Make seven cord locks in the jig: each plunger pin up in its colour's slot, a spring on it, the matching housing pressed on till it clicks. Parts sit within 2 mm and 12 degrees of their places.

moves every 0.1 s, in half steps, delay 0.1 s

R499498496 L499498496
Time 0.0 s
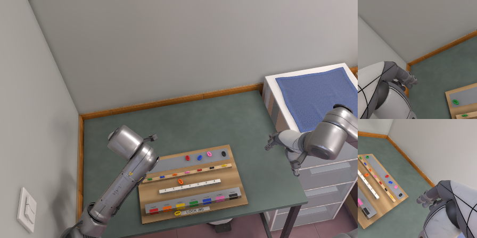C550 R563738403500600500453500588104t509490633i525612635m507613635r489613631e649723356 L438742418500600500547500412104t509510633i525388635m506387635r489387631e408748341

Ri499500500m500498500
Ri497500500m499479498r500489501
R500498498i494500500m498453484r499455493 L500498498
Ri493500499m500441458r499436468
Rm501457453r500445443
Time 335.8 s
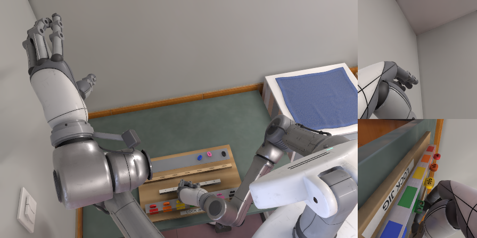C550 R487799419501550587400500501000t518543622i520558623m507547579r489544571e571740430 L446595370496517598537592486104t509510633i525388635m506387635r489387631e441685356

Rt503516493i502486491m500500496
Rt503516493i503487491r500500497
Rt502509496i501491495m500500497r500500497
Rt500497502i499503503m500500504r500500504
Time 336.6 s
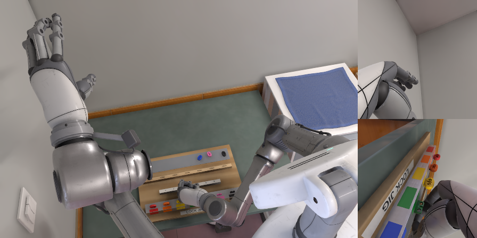C550 R487799419500550587400500501000t519545622i520558624m507547580r489544572e571740430 L446595370496517598537592486104t509510633i525388635m506387635r489387631e441685356

Rt503515493i503485490
Rt502510496i502490494r500500498
Rt500500499i500500498m500500502r500500501
Rt499494501i500506501r500500503
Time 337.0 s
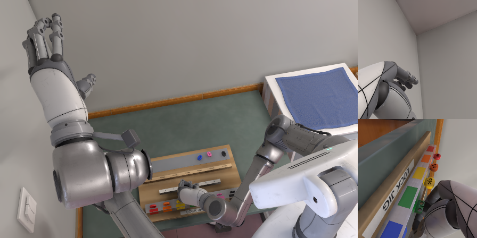C550 R487799419501550587400500501000t519546621i520557623m507547577r489544569e571740430 L446595370496517598537592486104t509510633i525388635m506387635r489387631e441685356

Rt499493501i500507501
Ri499505501m500500501
Rm500500501
hold
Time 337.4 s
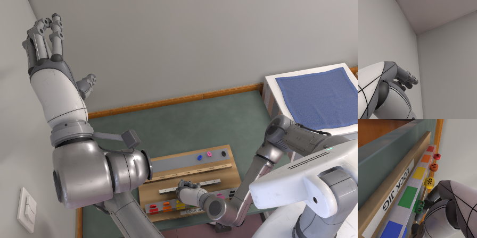C550 R487799419501550587400500501000t518539622i519563624m507547580r489544572e571740430 L446595370496517598537592486104t509510633i525388635m506387635r489387631e441685356

Ri500501500
Rt500503500i500498500
hold
Rt500504500
Rt501504500i501498500
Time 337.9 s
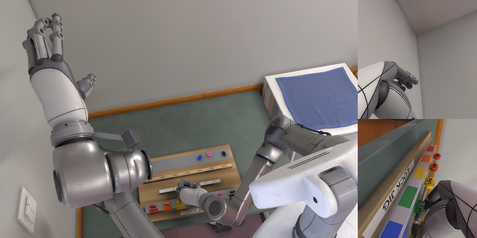C550 R487799419501550587400500501000t518541622i519562624m507547580r489544572e571740430 L446595370496517598537592486104t509510633i525388635m506387635r489387631e441685356

Rt501504500i501498500
Ri500497500
Ri500497500
Rt500499500i500497500
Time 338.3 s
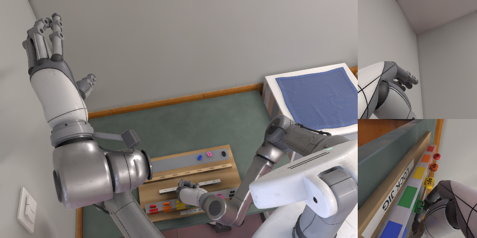C550 R487799419501550587400500501000t519545622i519560624m507547580r489544572e571740430 L446595370496517598537592486104t509510633i525388635m506387635r489387631e441685356

Rt500502499i500500499
Rt501508497i501494496m500500498r500500498
Rt503515494i503488492m500500496r500500497
Rt504519491i504484490r500500497
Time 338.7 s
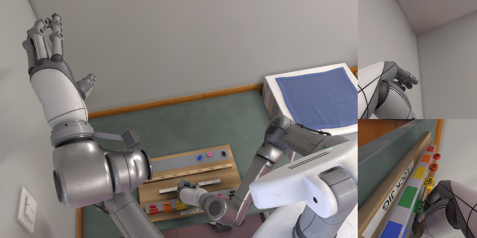C550 R487799419501550587400500501000t519545622i520558623m507547579r489544571e571740430 L446595370496517598537592486104t509510633i525388635m506387635r489387631e441685356

Rm500500497r500500497
Rm500500497r500500497
Rm500500497r500500497
R498498499i504485491m500500497r500500497
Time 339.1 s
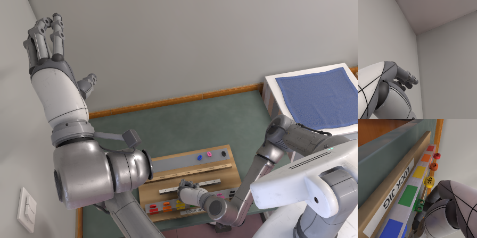C550 R487799420501550587400500501000t519546622i520557622m507547575r489544567e571740430 L446595370496517598537592486104t509510633i525388635m506387635r489387631e441685356

R498496499m500500497r500501497
R498494499m500500497r500501497
R498492499t501519490i503484490m500500497r500501497
R498490499t501519490m500501497r500501497
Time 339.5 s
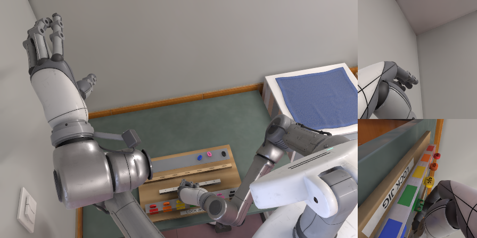C550 R487799420501550587400500501000t519546622i520557623m507547571r489545563e571739430 L446595370496517598537592486104t509510633i525388635m506387635r489387631e441685356

R498488499t501519490
R498488499t501519490r500501499
R501486498t501518491m500501499r500501499
R501478498t501518491e494488508
